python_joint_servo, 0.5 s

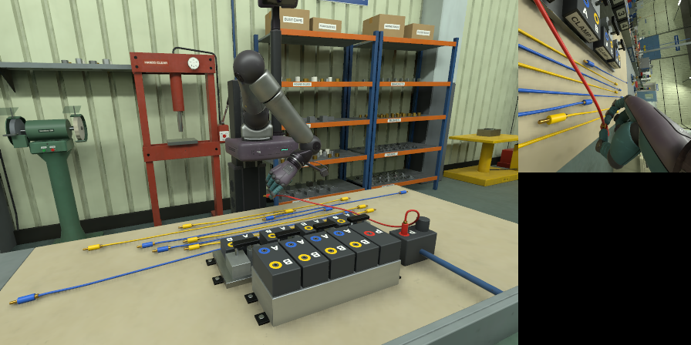R joints 25 62 48 126 87 -92 -55, 346 -62 884, -42 -43 -80, 70 -72 2, 0, tips 19 37 107, 19 61 108, 7 45 61, -10 42 55, -22 42 50. Torso joints 744. Base. Camera 1193 -436 1212, -90 35 -25, 37 93 -3
arm.servo_j([0.430, 1.089, 0.830, 2.201, 1.516, -1.605, -0.953])
arm.gripper.move(0.000)
arm.move_thumb(0.019, 0.037, 0.107)
arm.move_index(0.019, 0.061, 0.108)
arm.move_middle(0.007, 0.045, 0.061)
arm.move_ring(-0.010, 0.042, 0.055)
arm.move_little(-0.022, 0.042, 0.050)
torso.move(0.744)
base.move(0.000, 0.000, 0.000)

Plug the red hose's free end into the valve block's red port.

arm.servo_j([0.604, 0.894, 1.016, 2.265, 1.522, -1.483, -0.894])
arm.move_thumb(0.020, 0.052, 0.096)
arm.move_index(0.021, 0.045, 0.099)
arm.move_middle(0.006, 0.044, 0.061)
arm.move_ring(-0.011, 0.043, 0.055)
arm.move_little(-0.021, 0.042, 0.050)
